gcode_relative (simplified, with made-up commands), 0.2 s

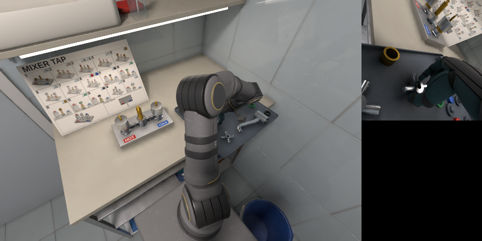R 307 -271 21, 0 0 -100, 78 63 0, 21, tips 13 16 104, 13 63 105, 5 36 62. Base. Head -34 50. Camera 3 114 592, 53 -36 -76, -56 -83 0

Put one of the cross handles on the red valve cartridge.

G91 G1 X0.4 Y-0.6 Z-0.3 A0.0 B0.0 C0.0 S15.1
M100 (thumb) 0.0 5.8 -0.1
M100 (index) 0.1 -3.8 0.2
